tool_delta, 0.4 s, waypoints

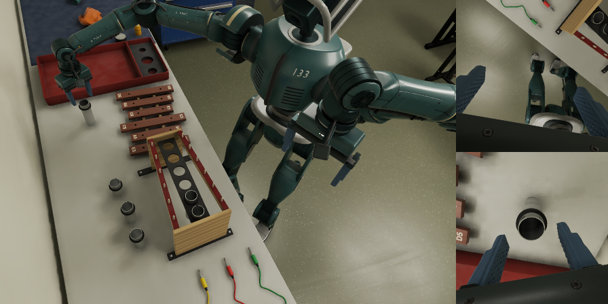R -470 881 868, 0 100 0, -64 0 -77, 61. L 221 506 362, 0 100 0, -76 0 65, 110. Base. Camera 1029, 8 80 59, 100 -10 0

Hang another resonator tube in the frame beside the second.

R500499527500501500489 L500500500 B500500500
